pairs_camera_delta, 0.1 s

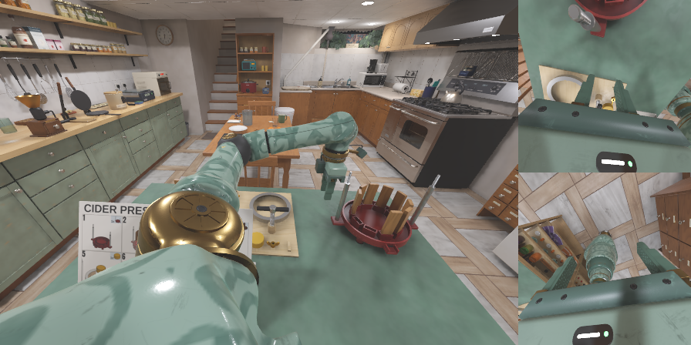R 347 445 -190, -1 85 53, -28 50 -82, 110. L 217 62 602, 1 85 52, -7 52 -85, 36. Base. Head 72 31. Camera 554, 0 -86 -51

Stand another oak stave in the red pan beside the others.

R: position x=+0 y=+0 z=+0 rotation rx=-0.1 ry=+0.0 rz=+0.0 | L: position x=-63 y=-12 z=+27 rotation rx=-0.6 ry=-0.2 rz=+0.4 | base forward=+0 left=+0 turn_left=+0.0
